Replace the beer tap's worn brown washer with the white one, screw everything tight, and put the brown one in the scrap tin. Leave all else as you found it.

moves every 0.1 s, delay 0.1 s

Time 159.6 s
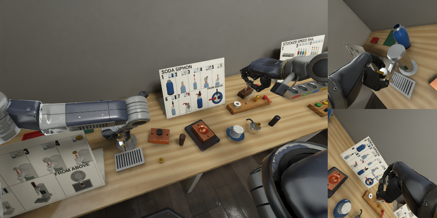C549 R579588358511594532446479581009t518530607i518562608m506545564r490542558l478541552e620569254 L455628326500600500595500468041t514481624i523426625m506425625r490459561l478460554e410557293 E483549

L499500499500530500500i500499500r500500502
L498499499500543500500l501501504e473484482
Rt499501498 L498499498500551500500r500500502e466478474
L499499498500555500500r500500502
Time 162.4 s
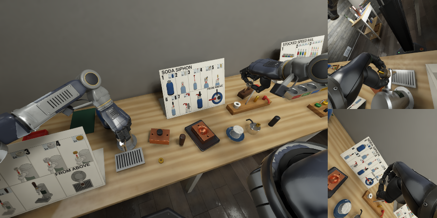C549 R579588357511594532446479581009t518529606i518562608m506545564r490542558l478541552e620570254 L455629326500600500423500563029t516476625i524432625m506432625r490460565l479461559e397572282 E483549

L499500499500463500500i499507498m500505498r500500497e475504474
L499500499501452500500t501487497r500500497l501499497
L499499499501447500500t502486497m499506498e469498460
L499499500500446500500t502485496i499508498m499507498r500500497l500500498
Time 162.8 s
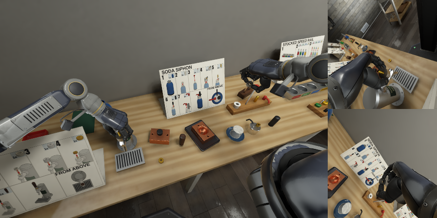C549 R579588358511594532446479581009t518529606i518562608m506545564r490542558l478541552e620570254 L455629326499600500400499510028t515475624i524433625m507432625r490460561l479460555e387574272 E483549

L499499500500450500500t503483496m499508498r500499497l500500498e480475473
L499499500501459500500i499509498l500500498
L499500500501467499500r500499498l500499498e494469493
L499500500501470499500
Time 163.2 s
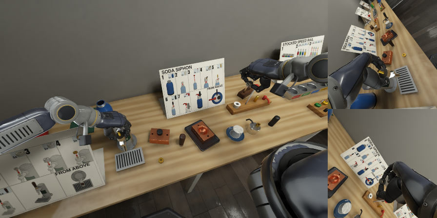C549 R579588358511594532446479581009t518529606i518562608m506545564r490542558l478541552e620570255 L455629326500600500420500440027t516475625i524433625m506432625r490459558l479460552e378562260 E483549

L499500499500471500500t501488497i498506499m500505499r499499498l500499499e504466505
Rt499501500 L500500499500472500500m500505498l500499499
L500500499500472500500i498507498r499499499
L500500499500471500500t501486497r500498499
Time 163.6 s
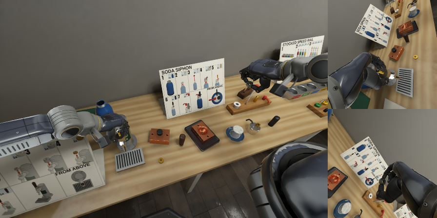C549 R579588358511594532446479581009t517529606i518562608m506545564r490542558l478541552e620570255 L455629326499600500451500413028t515475624i524433625m506432625r490458556l478459551e379553262 E483549

L499500499500466500500t502485496i499508498m500506498e505516513
L499500499500459500500t503483496i499509498m500507498
L499500500501452500500e522519534
L500499500501448500500
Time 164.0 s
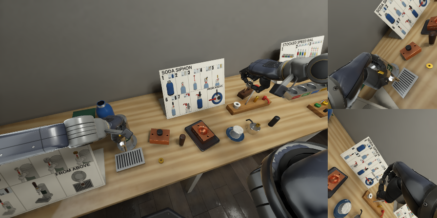C549 R579588358511594532446479581009t517529607i518562608m506545564r490542558l478541552e620570255 L455629326500600499499499400027t516475624i524433625m506432625r490457556l478459551e382559267 E483549

L500499500500446500500t502482496e540518543
L499500500500444500500t502482495
L499500499500446500500e543507534
L499500499499452501500e539484529
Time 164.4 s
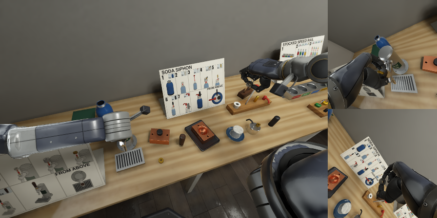C549 R579588358511594532446479581009t517529607i518562608m506545564r490542558l478541552e620570254 L455629326501600501578500438027t515475624i524434625m506433625r490457556l478459551e402568287 E483549

L500499499499462501500e531480521
L500499499500479500500
Le503510501
Lt504486497i499507498m500506498e499519498
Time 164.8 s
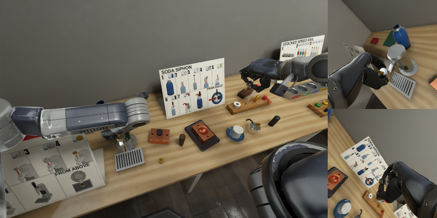C549 R579588358511594532446479581009t517529607i518562608m506545564r490542558l478541552e620570254 L455628326500600501595501469027t514475624i524433625m506432625r490457556l478459551e409563292 E483549

Lt501495499i500502499m500502499
L499499499499499500500t500501500i500499500m500499500e501496501
Lt500502500i500498500m500497500e502491502
L500500499500499500500t500503500i500497500m500496500e502490502
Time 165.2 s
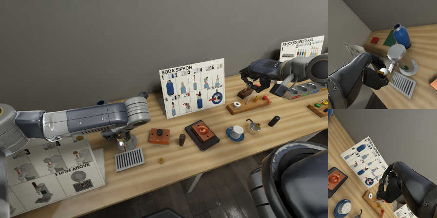C549 R579588358511594532446479581009t517529607i518562608m506545564r490542558l478541552e620570254 L455628326500600500595500470030t514477625i524432625m506431625r490457556l478459551e409567292 E483549

Lt500503500i500496500m500496500e503491502
L499499498500502500500t500504500i500494500m500496500r500502504l500500503e501489501
L499499498500516500500l500501503e494474497
L499499499500533500500t501501500r500502507l501502506
